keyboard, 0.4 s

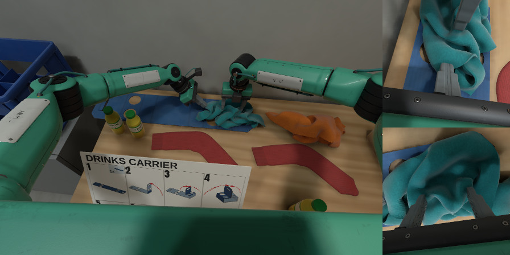R 177 622 521, 1 100 0, 99 -1 -12, 70. L 54 635 547, 66 74 -8, -11 0 -99, 0. Base. Camera 681, 0 83 55, 100 0 0

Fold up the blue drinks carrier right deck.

R> a1 f33 L> d4 f33 w1
